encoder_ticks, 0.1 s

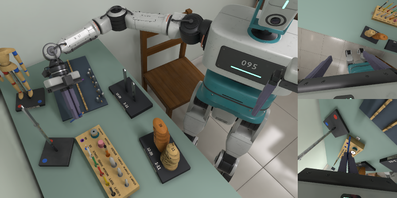R joints 63 82 -67 65 -47 76 68, 488 -502 136, 39 60 -70, -92 17 -36, 6. L joints 152 29 -112 93 143 -100 59, 349 128 417, 0 0 -100, 0 -100 0, 128. Torso joints 358. Base. Camera 761 -12 884, -52 -31 -80, -51 86 0
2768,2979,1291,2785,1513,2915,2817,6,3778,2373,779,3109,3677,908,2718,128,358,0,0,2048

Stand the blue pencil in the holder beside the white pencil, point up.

2737,2972,1291,2780,1598,2880,2853,0,3778,2373,779,3109,3677,908,2718,128,358,0,0,2048
